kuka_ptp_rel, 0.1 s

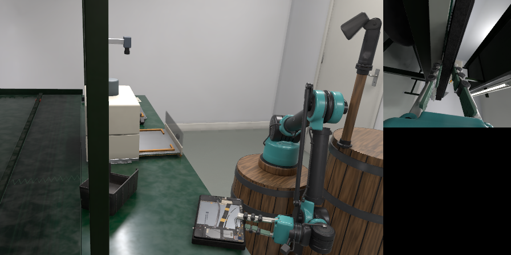R joints -133 60 164 -89 103 0, 28 520 16, 87 49 -1, 1 1 100, 24. Camera -478 1364 680, 64 -69 -34, -71 -69 8

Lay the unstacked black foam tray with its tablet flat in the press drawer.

PTP_REL {A1 0.01, A2 -0.85, A3 -0.44, A4 0.00, A5 -0.01, A6 0.00}
GRIP(0.0)
